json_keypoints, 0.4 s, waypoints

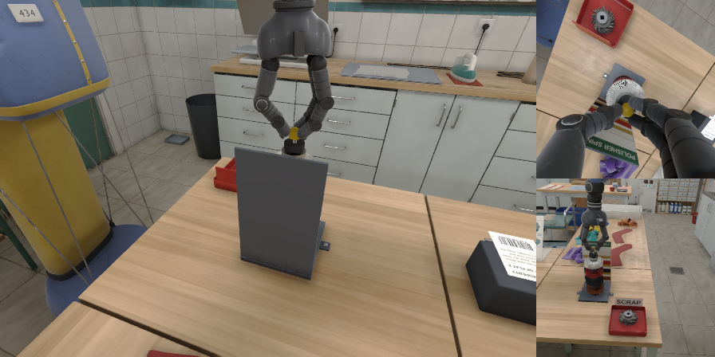R 894 -264 273, 5 1 -100, 95 30 5, 8, tips 0 -16 176, 15 14 178, -15 15 177. Camera 951 -726 460, -18 82 -54, 98 22 1
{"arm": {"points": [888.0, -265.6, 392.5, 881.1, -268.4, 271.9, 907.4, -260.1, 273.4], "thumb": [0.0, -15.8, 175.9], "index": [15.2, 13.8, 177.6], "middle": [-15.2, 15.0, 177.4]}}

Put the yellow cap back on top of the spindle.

{"arm": {"points": [887.9, -265.6, 387.2, 884.7, -267.2, 266.9, 903.7, -261.1, 267.9], "thumb": [0.0, -9.2, 173.5], "index": [15.2, 9.0, 176.2], "middle": [-15.2, 9.3, 175.3]}}
